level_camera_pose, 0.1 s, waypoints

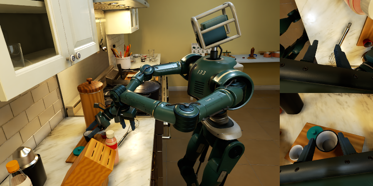R -308 568 862, -75 57 -32, -39 0 92, 57. L -85 499 792, 12 96 24, -91 1 41, 42. Base. Camera 1565, -2 38 93, 100 6 0
R423642465425557468461500592057 L479625448512596524409501541042 B500500500

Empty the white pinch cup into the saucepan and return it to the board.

R422647465425557468460500592052
